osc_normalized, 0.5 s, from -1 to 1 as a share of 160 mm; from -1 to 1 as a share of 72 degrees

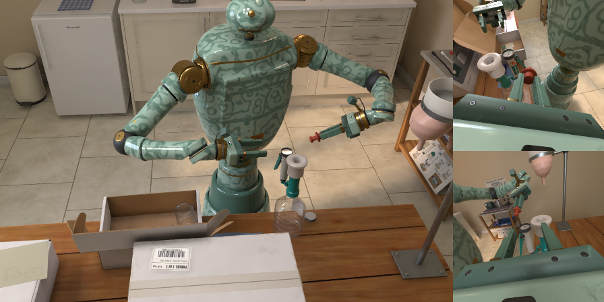R 381 -126 385, 24 97 -10, 97 -24 1, 51. L 392 122 369, -41 -77 -49, -75 59 -30, 19. Base. Camera 1347 -737 1285, -70 35 -63, 44 90 1

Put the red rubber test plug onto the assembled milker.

[0.122, -0.116, 0.557, -0.090, 0.022, 0.067, 0.20, 0.164, -0.347, 0.304, -0.305, 0.293, 0.196, 0.67, 0.000, 0.000, 0.000]
